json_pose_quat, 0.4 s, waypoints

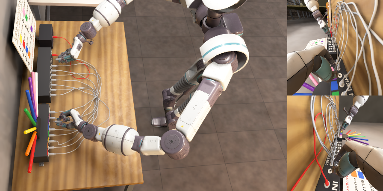R 846 -173 66, 86 7 -50, -1 99 12, 0, tips 20 44 153, 25 72 155, 9 56 78. L 845 270 66, 86 -7 -51, 1 99 -12, 0, tips 19 -45 152, 24 -73 155, 9 -56 79. Base. Camera 694 1027 1608, -19 -50 -85, -98 13 15
{"right": {"position": [0.846, -0.173, 0.066], "rotation": [0.496, 0.023, 0.866, 0.054], "gripper": 0.000, "thumb": [0.020, 0.044, 0.153], "index": [0.025, 0.072, 0.155], "middle": [0.009, 0.056, 0.078]}, "left": {"position": [0.845, 0.270, 0.066], "rotation": [0.492, -0.028, 0.869, -0.054], "gripper": 0.000, "thumb": [0.019, -0.045, 0.152], "index": [0.024, -0.073, 0.155], "middle": [0.009, -0.056, 0.079]}, "base": [0.000, 0.000, 0.000]}

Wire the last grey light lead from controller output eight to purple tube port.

{"right": {"position": [0.857, -0.172, 0.048], "rotation": [0.497, 0.031, 0.866, 0.049], "thumb": [0.022, 0.053, 0.150], "index": [0.026, 0.063, 0.152], "middle": [0.009, 0.055, 0.079]}, "left": {"position": [0.857, 0.270, 0.045], "rotation": [0.494, -0.037, 0.867, -0.050], "thumb": [0.021, -0.052, 0.150], "index": [0.025, -0.065, 0.152]}}
